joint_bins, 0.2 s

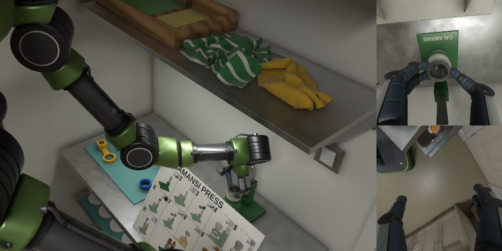R joints 0 39 37 0 -116 0, 601 -220 114, 0 0 -100, 100 0 0, 126, tips 0 -75 146, 12 74 147, -12 74 147. L joints 4 25 65 -38 -104 -73, 590 320 143, 0 0 -100, -43 90 0, 39, tips 0 29 145, 12 -28 146, -12 -27 146. Torso joints 835. Base. Camera 330 -596 1088, 8 80 -59, 100 -7 4

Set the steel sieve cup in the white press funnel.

128 128 128 128 128 128 255 128 128 128 128 128 128 128 128 128 128 129 126 128 129 129 49 128 128 128 128 128 128 128 128 128 128 128 128 128
